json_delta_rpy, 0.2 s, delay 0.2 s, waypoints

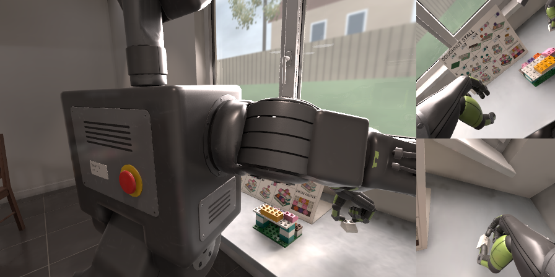R 450 -314 838, -2 7 -100, 52 -85 -7, 11, tips 18 29 107, 18 64 108, 6 44 66, -10 42 59, -22 41 53. L 405 104 947, 0 0 -100, -94 34 0, 40, tips 15 -19 125, 24 -74 126, 6 -74 125, -10 -40 66, -21 -39 59. Base. Camera -236 -300 1234, 80 56 -22, 56 -82 -3

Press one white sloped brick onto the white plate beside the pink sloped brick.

{"right": {"position": {"x": -6.4, "y": 22.0, "z": 7.2}, "rotation": {"roll": 0.2, "pitch": -0.4, "yaw": 17.8}, "grip": 0.00, "thumb": {"thumb_x": -0.4, "thumb_y": 3.9, "thumb_z": -2.0}, "index": {"index_x": -0.2, "index_y": -3.1, "index_z": -1.4}, "middle": {"middle_x": 0.0, "middle_y": 0.0, "middle_z": 0.1}, "ring": {"ring_x": 0.7, "ring_y": -0.5, "ring_z": -0.2}, "little": {"little_x": 0.3, "little_y": 0.0, "little_z": 0.1}}, "left": {"position": {"x": 0.1, "y": 0.0, "z": -0.1}, "rotation": {"roll": 0.7, "pitch": 0.6, "yaw": 0.2}, "thumb": {"thumb_x": 0.0, "thumb_y": 0.1, "thumb_z": 0.2}, "index": {"index_x": 0.0, "index_y": -0.2, "index_z": 0.2}, "middle": {"middle_x": 0.0, "middle_y": 0.5, "middle_z": -0.4}, "little": {"little_x": -0.2, "little_y": 0.0, "little_z": -0.1}}, "base": {"forward": 0.1, "left": 0.3, "turn_left": 0.0}}
